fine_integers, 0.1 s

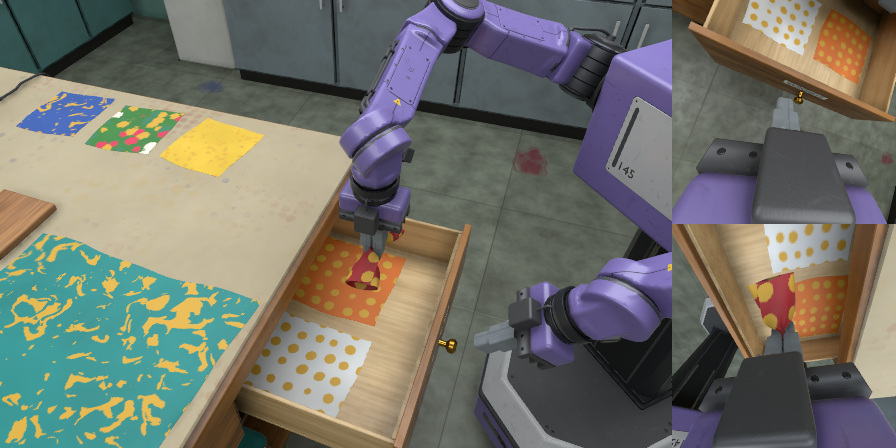R 569 -116 894, -1 -1 -100, 71 -71 0, 6. L 489 86 859, 44 -44 -78, -56 -82 14, 0. Camera 816 384 1510, -24 -66 -71, -92 39 -4
56883,-11638,89425,28970,11968,-148,632,48865,8621,85902,25923,-7353,8293,0

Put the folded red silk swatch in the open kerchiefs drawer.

56727,-8290,84010,29013,11999,-70,547,49629,8861,81356,24396,-8649,10346,0
